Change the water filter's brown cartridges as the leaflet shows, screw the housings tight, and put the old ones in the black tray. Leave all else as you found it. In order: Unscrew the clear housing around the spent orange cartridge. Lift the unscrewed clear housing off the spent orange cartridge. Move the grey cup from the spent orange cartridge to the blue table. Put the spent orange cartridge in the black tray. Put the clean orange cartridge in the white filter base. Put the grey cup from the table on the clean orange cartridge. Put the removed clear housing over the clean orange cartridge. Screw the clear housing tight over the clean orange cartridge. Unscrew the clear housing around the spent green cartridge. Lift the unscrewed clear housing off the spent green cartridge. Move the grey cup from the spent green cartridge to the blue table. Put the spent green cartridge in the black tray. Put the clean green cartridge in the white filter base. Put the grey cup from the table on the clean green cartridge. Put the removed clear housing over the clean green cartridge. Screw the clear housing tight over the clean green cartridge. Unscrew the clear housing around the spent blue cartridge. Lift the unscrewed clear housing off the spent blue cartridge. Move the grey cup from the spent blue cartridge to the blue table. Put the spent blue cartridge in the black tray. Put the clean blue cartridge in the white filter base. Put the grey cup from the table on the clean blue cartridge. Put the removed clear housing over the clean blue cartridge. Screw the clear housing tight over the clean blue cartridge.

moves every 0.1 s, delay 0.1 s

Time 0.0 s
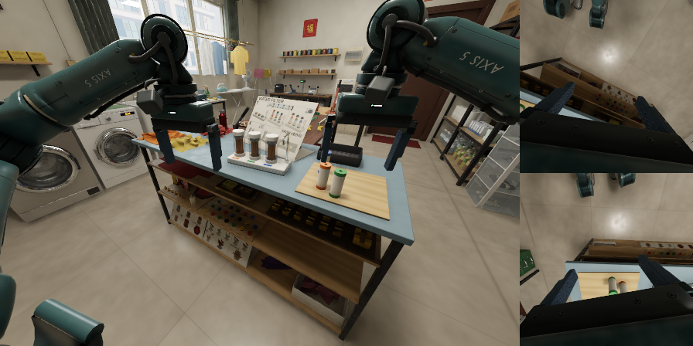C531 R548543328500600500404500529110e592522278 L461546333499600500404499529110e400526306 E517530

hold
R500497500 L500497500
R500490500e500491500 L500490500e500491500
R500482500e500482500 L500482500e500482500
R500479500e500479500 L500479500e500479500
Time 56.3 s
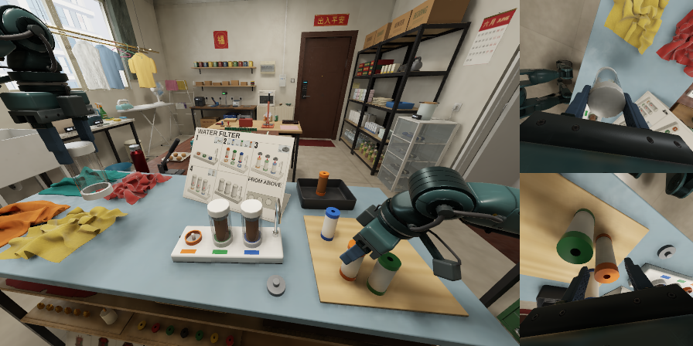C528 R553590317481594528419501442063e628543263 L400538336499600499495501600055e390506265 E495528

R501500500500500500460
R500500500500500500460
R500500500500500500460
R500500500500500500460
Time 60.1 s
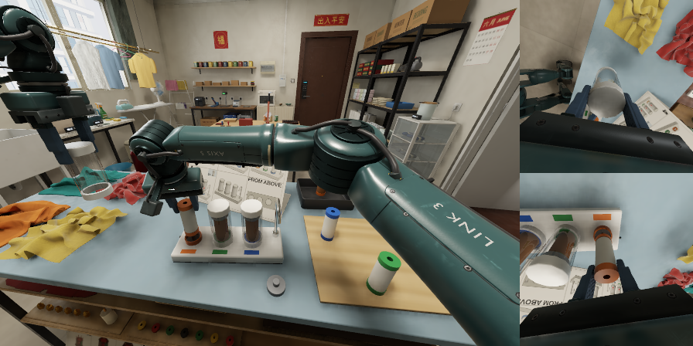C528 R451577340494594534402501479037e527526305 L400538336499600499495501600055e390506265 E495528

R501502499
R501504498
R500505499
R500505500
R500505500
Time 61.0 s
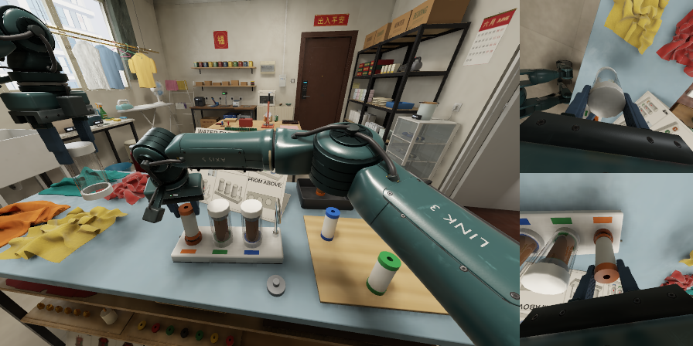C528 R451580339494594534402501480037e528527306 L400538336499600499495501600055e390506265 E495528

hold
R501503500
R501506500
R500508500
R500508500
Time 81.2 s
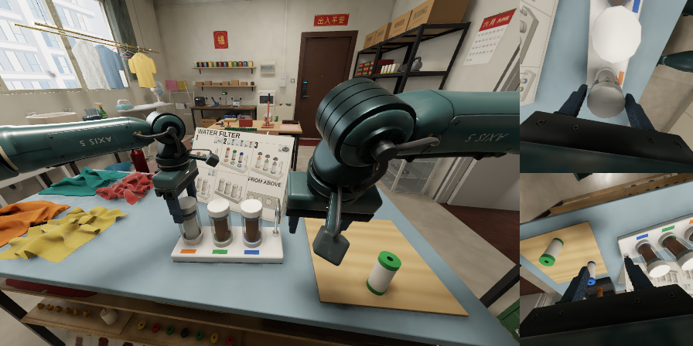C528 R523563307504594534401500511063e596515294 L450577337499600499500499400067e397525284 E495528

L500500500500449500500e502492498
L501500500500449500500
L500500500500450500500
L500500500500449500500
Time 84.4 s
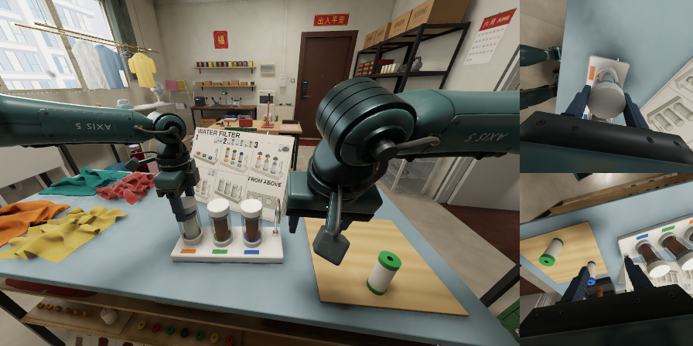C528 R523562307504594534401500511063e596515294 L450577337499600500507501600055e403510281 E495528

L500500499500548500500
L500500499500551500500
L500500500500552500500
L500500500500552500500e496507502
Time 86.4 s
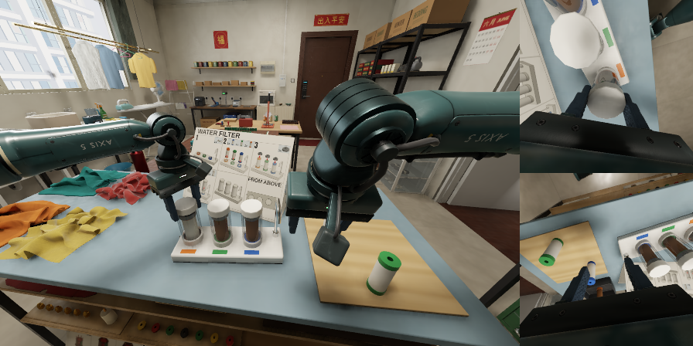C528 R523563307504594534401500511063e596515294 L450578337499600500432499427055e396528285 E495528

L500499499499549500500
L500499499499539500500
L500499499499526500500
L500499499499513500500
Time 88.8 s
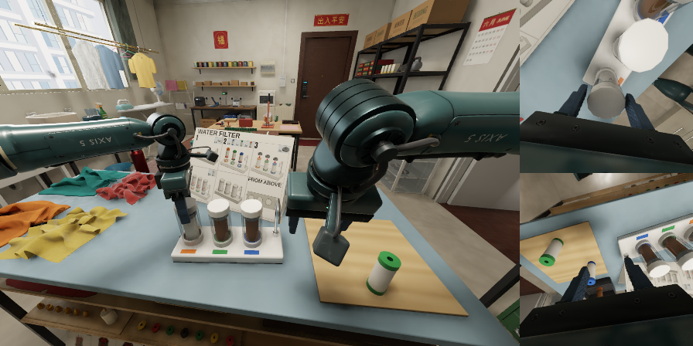C528 R523563307504594534401500511063e596515294 L450577337500600499537500407067e397524284 E495528

L500500500500449501500
L500501499499449500500
L500500500499449500500e503491498
L500499500500449501500
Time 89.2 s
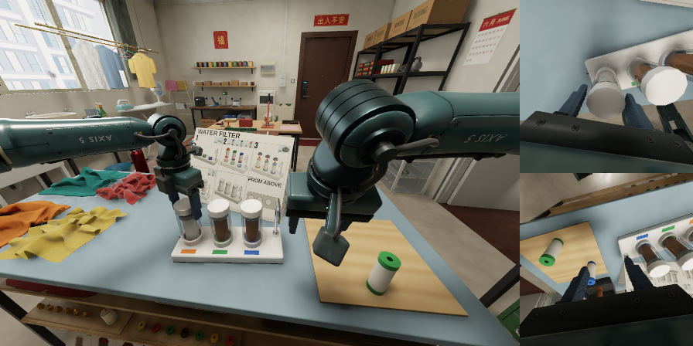C528 R523563307504594534401500511063e596515294 L450578337500600499592500461067e398521283 E495528

L501500500500449501500
L500500500500450500500
L499500500500449500500
L500500500500449500500e505489497
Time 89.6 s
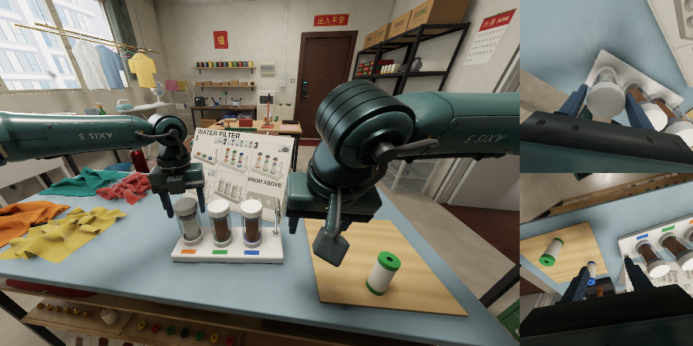C528 R523563307504594534401500511063e596515294 L450578337499600499589501545067e400517282 E495528

L500500500500450500500
L500500500500449500500
L500500499499451500500
L500500500499462500500
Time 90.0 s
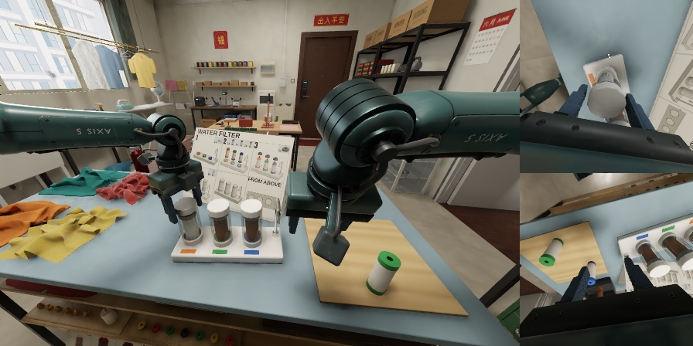C528 R523563307504594534401500511063e596515294 L450577337500600500541501591067e401513281 E495528

L500500500500475501500
L500500500500487501500
hold
hold
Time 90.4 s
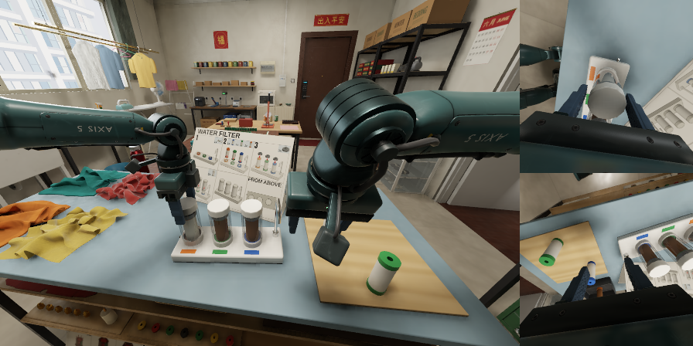C528 R523563307504594534401500511063e596515294 L450577337499600499500501600067e403511281 E495528

L500500500500501500460
L500500500500501500460
L500500500500500500460
L500500499500500500460
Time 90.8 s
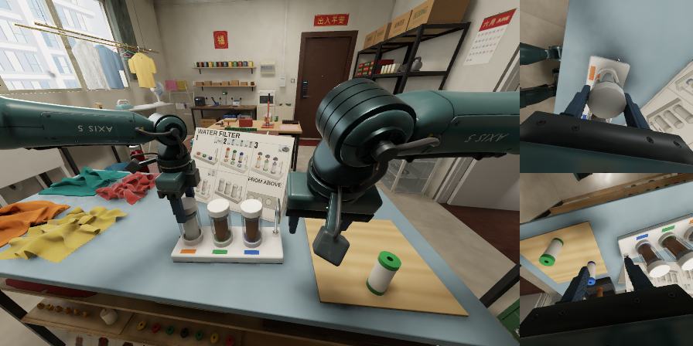C528 R523563307504594534401500511063e596515294 L450577337499600499500501600055e403511281 E495528

L500500499500500500490
L500500499500500500490
L500500499500500500490
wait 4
L500500499500512500500
L500500499500526499500
L500500499500538499500e497505501
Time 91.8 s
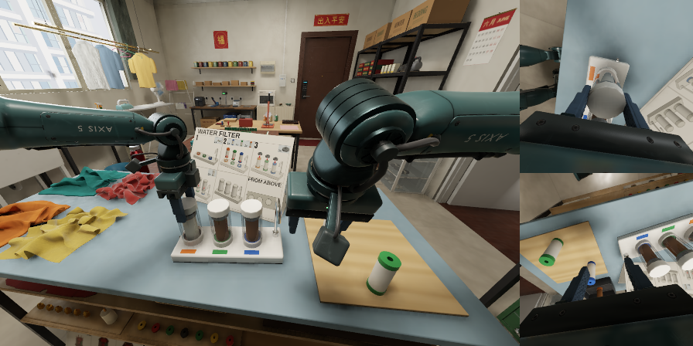C528 R523563307504594534401500511063e596515294 L450577337499600499507501600055e402512281 E495528

L500500500500548499500
L500500500500552499500
L500500500500551499500
L500500500500552499500
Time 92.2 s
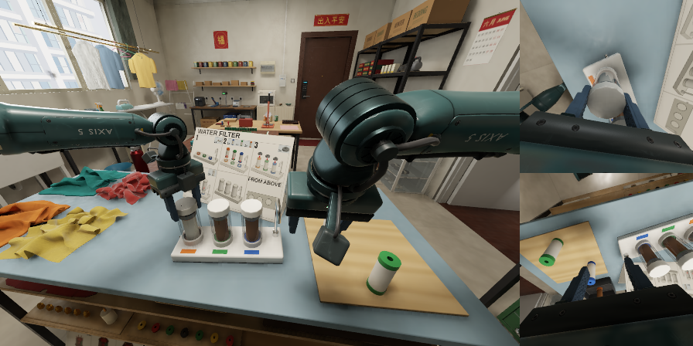C528 R523563307504594534401500511063e596515294 L450577337499600499567501574055e401515282 E495528

L500500500500551499500
L500500500500551499500
L501500500500551499500e497506501
L501500500500553499500
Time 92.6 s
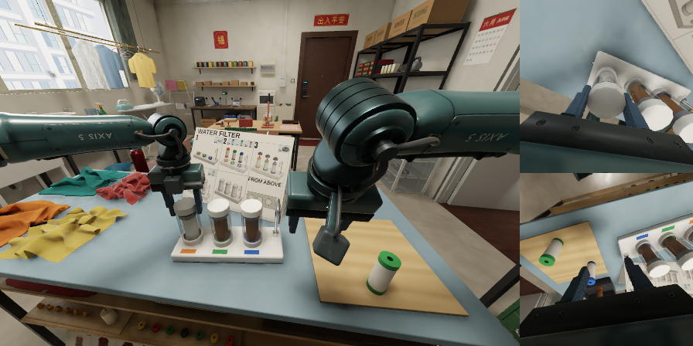C528 R523563307504594534401500511063e596515294 L450578337499600500600501505055e399519283 E495528

L501500500499553499500
L501500500499552499500
L501500500499551499500
L501500500499552499500e499505501
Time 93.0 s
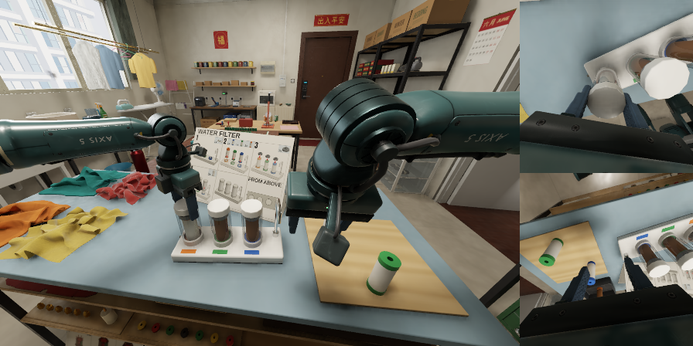C528 R523563307504594534401500511063e596515294 L450578337499600500574501432055e398522284 E495528

L501500500499552499500
L501500500499551499500
L501500500499551499500
L501500500499552500500
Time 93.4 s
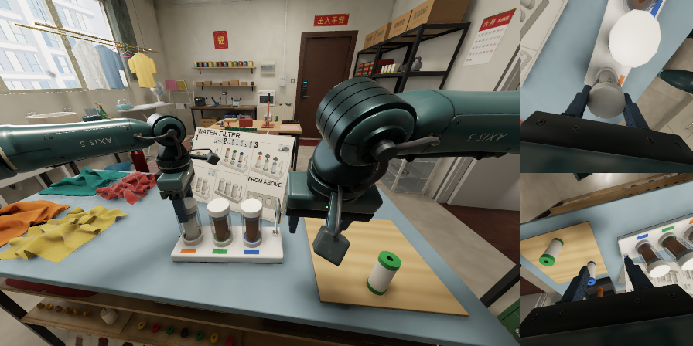C528 R523562307504594534401500511063e596515294 L450578337499600500503500400055e397525284 E495528

L501500499499552500500e499504501
L501500499499552500500
L501499499499551500500
L501499499499551500500
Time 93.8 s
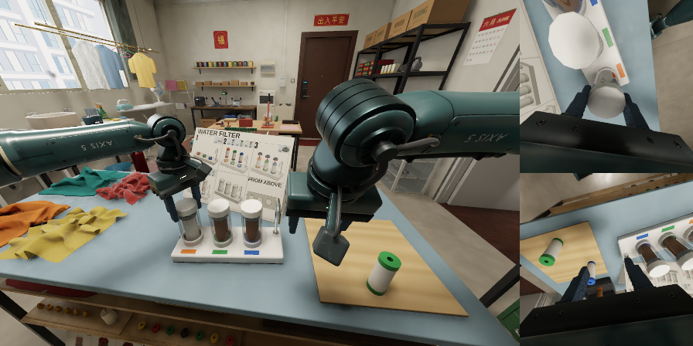C528 R523563307504594534401500511063e596515294 L450578337499600500431499427055e396528285 E495528

L501499499500550500500
L500499499500539500500
L500499499500526500500
L500499499500513500500e501498500
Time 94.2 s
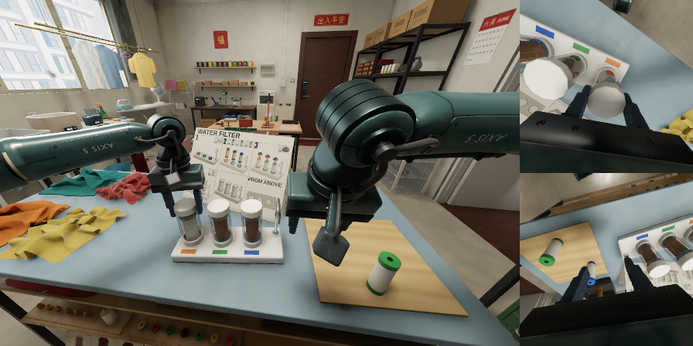C528 R523563307504594534401500511063e596515294 L450578337500600500401499488055e396531285 E495528

L500499499500504500500
hold
hold
L500499499500500500515
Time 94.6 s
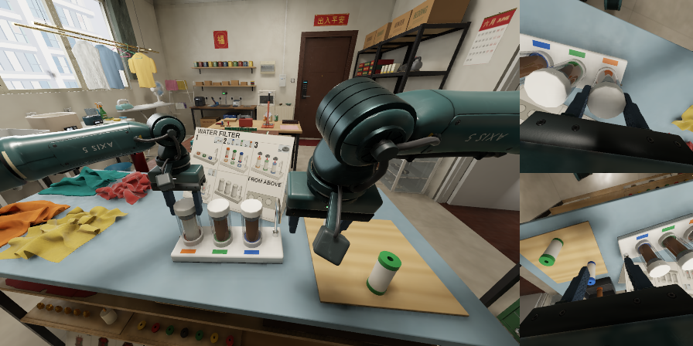C528 R523563307504594534401500511063e596515294 L450578337500600499400500501055e396530285 E495528

L500499499500500500512
hold
hold
L500501500500491500500
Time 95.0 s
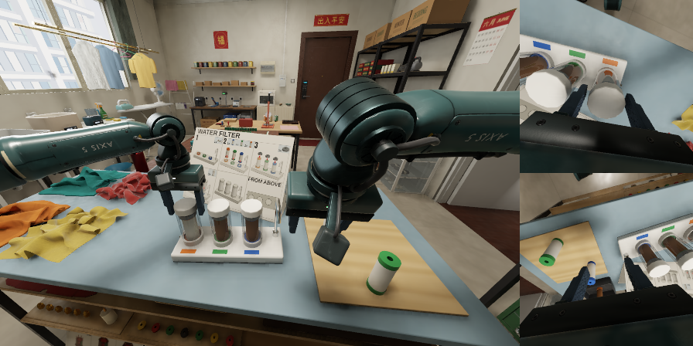C528 R523562307504594534401500511063e596515294 L450578337500600500400500501067e396530285 E495528

L500500500500477500500
L500500500499464500500
L500500500499455500500
L500500500500450500500e501493499
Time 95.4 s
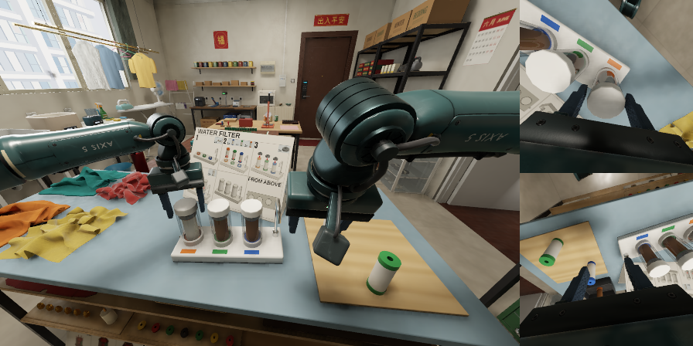C528 R523563307504594534401500511063e596515294 L450578337500600499408499461067e396530285 E495528

L500500500500449500500
L500500500500449500500
L500501500500449500500
L500500500500449500500e501493498
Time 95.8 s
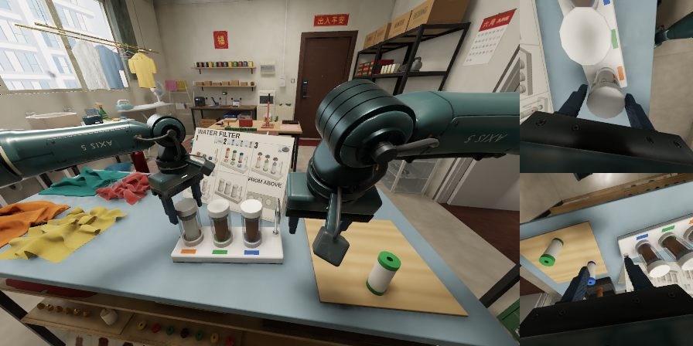C528 R523563307504594534401500511063e596515294 L450578337500600499462499408067e396528285 E495528

L500500500500449500500
L500500500499449500500
L500500500499449500500e503492499
L500500500500449500500
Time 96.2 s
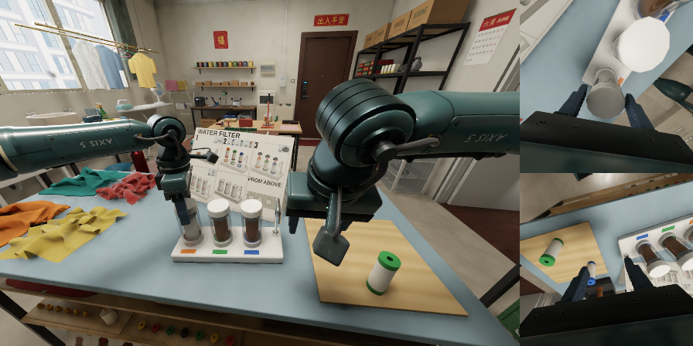C528 R523563307504594534401500511063e596515294 L450578337500600499537499407067e397525284 E495528

L500499500500449501500
L500500500500449500500
L501500500500449500500e503491498
L500500500500449500500
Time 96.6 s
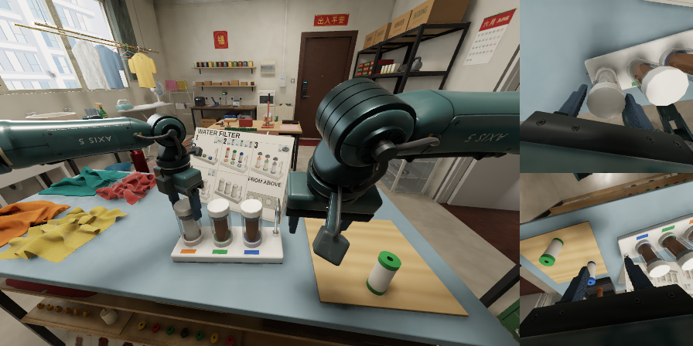C528 R523563307504594534401500511063e596515294 L450578337500600499592500461067e398522284 E495528

L500500500500449500500
L500501500499449500500
L500500500499450501500e505490498
L500500500500450501500
